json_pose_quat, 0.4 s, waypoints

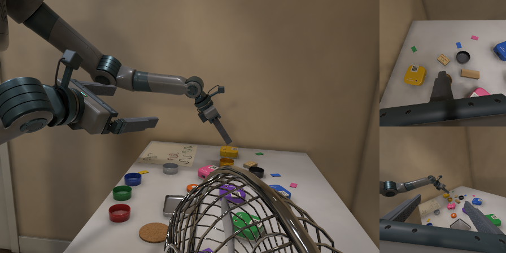R 434 -184 337, 68 72 -15, 62 -67 -40, 128. L 851 217 112, 57 -8 -82, -14 -99 0, 0. Base. Camera 380 -888 478, 26 93 -26, 97 -26 4
{"right": {"position": [0.434, -0.184, 0.337], "rotation": [0.375, -0.744, -0.149, -0.532], "gripper": 0.128}, "left": {"position": [0.851, 0.217, 0.112], "rotation": [0.019, 0.951, -0.067, 0.303], "gripper": 0.000}, "base": [0.000, 0.000, 0.000]}

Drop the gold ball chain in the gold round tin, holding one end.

{"right": {"position": [0.434, -0.184, 0.336]}, "left": {"position": [0.848, 0.217, 0.040], "rotation": [0.018, 0.950, -0.067, 0.304]}}
